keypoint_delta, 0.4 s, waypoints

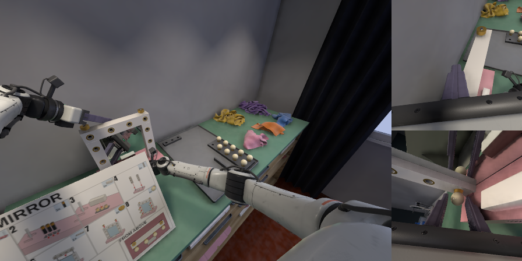R -373 490 385, -97 26 -1, 25 94 23, 42. L -370 276 499, 30 61 73, 92 0 -38, 0. Base. Head -30 33. Camera 566, 0 54 84, 100 0 0

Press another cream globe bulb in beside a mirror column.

R554462514501504507499498492 L501509499501503497501504497 B500500500
